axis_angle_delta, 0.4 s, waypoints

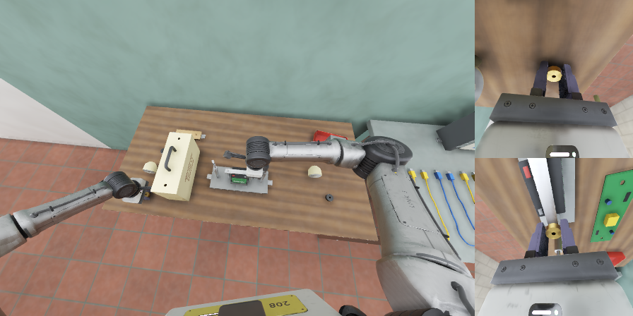R 420 -92 140, 0 0 -100, 98 -22 0, 24. L 407 389 15, 0 0 -100, -98 22 0, 23. Base. Head -7 66. Camera 219 -7 738, 41 -5 -91, -11 -99 0

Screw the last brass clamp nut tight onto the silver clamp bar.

right position: 0.0 0.0 -0.4; gripper: 3.9
left position: 0.0 0.0 0.0; rotation: 0.88 -0.47 -0.06 0.1; gripper: 0.0
base: 0.0 0.0 0.0
